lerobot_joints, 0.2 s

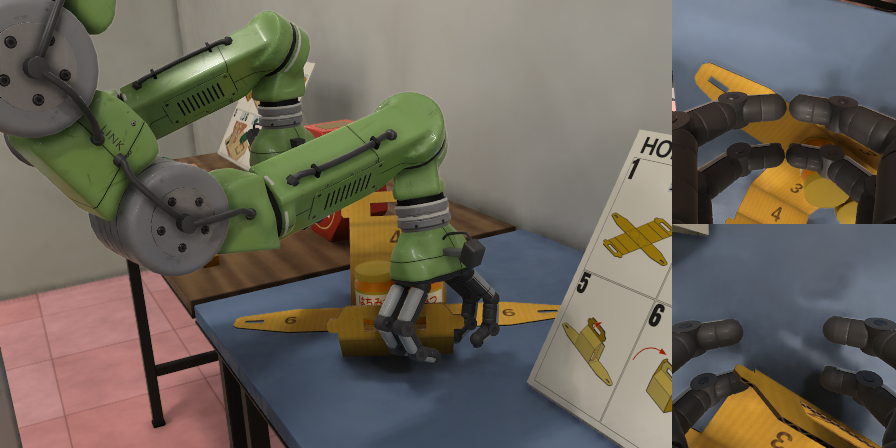R joints -8 -38 61 76 124 125 -38, 383 -203 27, 1 -20 -98, -100 -2 0, 47, tips 18 -32 131, 18 31 131, -18 32 130, -18 -30 131. L joints -20 -49 78 81 56 -143 -100, 349 98 114, 0 0 -100, 100 6 0, 1, tips 18 10 131, 18 -7 130, -18 -7 130, -18 9 130. Torso joints 726. Base. Camera -110 -845 439, 47 83 -29, 86 -51 -8
{"right_j1.pos": -8.5, "right_j2.pos": -37.8, "right_j3.pos": 61.3, "right_j4.pos": 75.7, "right_j5.pos": 124.3, "right_j6.pos": 125.2, "right_j7.pos": -38.4, "right_grip.pos": 37, "right_thumb_x.pos": 18.3, "right_thumb_y.pos": -31.7, "right_thumb_z.pos": 130.7, "right_index_x.pos": 18.4, "right_index_y.pos": 31.2, "right_index_z.pos": 130.8, "right_middle_x.pos": -18.4, "right_middle_y.pos": 32.0, "right_middle_z.pos": 130.1, "right_ring_x.pos": -18.4, "right_ring_y.pos": -30.4, "right_ring_z.pos": 130.7, "left_j1.pos": -20.3, "left_j2.pos": -48.7, "left_j3.pos": 78.1, "left_j4.pos": 81.0, "left_j5.pos": 56.3, "left_j6.pos": -143.0, "left_j7.pos": -100.2, "left_grip.pos": 1, "left_thumb_x.pos": 18.0, "left_thumb_y.pos": 10.4, "left_thumb_z.pos": 130.7, "left_index_x.pos": 18.4, "left_index_y.pos": -6.8, "left_index_z.pos": 129.9, "left_middle_x.pos": -18.4, "left_middle_y.pos": -6.8, "left_middle_z.pos": 130.2, "left_ring_x.pos": -18.4, "left_ring_y.pos": 9.5, "left_ring_z.pos": 130.2, "t1.pos": 726.3, "forward.pos": 0.0, "left.pos": 0.0, "turn_left.pos": 0.0}

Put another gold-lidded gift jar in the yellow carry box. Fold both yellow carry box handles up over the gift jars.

{"right_j1.pos": -6.9, "right_j2.pos": -38.5, "right_j3.pos": 64.2, "right_j4.pos": 75.3, "right_j5.pos": 122.4, "right_j6.pos": 127.8, "right_j7.pos": -41.8, "right_grip.pos": 37, "right_thumb_x.pos": 18.3, "right_thumb_y.pos": -32.1, "right_thumb_z.pos": 130.9, "right_index_x.pos": 18.4, "right_index_y.pos": 32.0, "right_index_z.pos": 130.7, "right_middle_x.pos": -18.4, "right_middle_y.pos": 30.3, "right_middle_z.pos": 130.7, "right_ring_x.pos": -18.4, "right_ring_y.pos": -25.7, "right_ring_z.pos": 129.7, "left_j1.pos": -20.9, "left_j2.pos": -55.8, "left_j3.pos": 75.4, "left_j4.pos": 88.0, "left_j5.pos": 52.2, "left_j6.pos": -137.4, "left_j7.pos": -91.8, "left_grip.pos": 34, "left_thumb_x.pos": 18.0, "left_thumb_y.pos": 31.7, "left_thumb_z.pos": 130.8, "left_index_x.pos": 18.4, "left_index_y.pos": -31.1, "left_index_z.pos": 130.6, "left_middle_x.pos": -18.4, "left_middle_y.pos": -30.5, "left_middle_z.pos": 130.8, "left_ring_x.pos": -18.4, "left_ring_y.pos": 31.7, "left_ring_z.pos": 130.8, "t1.pos": 724.3, "forward.pos": 0.1, "left.pos": 0.0, "turn_left.pos": 0.0}
